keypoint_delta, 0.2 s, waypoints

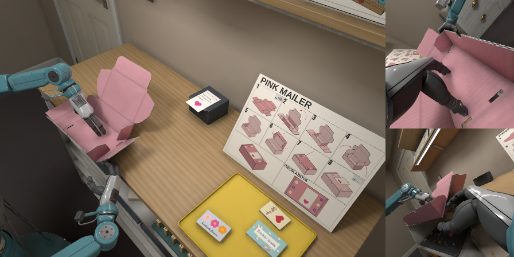R -315 794 583, -66 14 73, 66 -36 66, 50, tips 15 14 124, 20 78 125, 4 81 125. L -383 794 800, 15 98 10, -69 2 73, 96, tips 15 12 123, 21 -98 126, 4 -106 125. Base. Camera 1630, 0 71 70, 100 0 0

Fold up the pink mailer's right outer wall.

R507474515499526486486499494t500500500i501502500m500499500 L502512497492495507492505507t500500500i502503501m500500500 B500500500
